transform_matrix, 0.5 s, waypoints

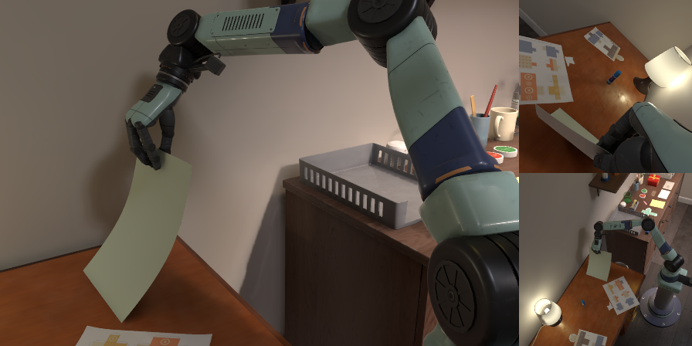R 613 154 981, 0 -5 -100, -15 99 -5, 0, tips 14 37 125, 20 51 126, 4 50 126, -13 47 122, -28 49 109. Camera -248 457 1278, 81 -49 -34, -52 -85 -1
matrix: -0.988 -0.154 0.005 0.613 -0.154 0.987 -0.045 0.154 0.002 -0.046 -0.999 0.981; gripper: 0.000; thumb: 0.014 0.037 0.125; index: 0.020 0.051 0.126; middle: 0.004 0.050 0.126; ring: -0.013 0.047 0.122; little: -0.028 0.049 0.109

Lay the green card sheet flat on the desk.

matrix: -0.988 -0.133 0.075 0.604 -0.153 0.866 -0.476 0.215 -0.002 -0.481 -0.877 1.018; thumb: 0.016 0.056 0.119; index: 0.020 0.041 0.122; middle: 0.005 0.045 0.123; ring: -0.013 0.046 0.122
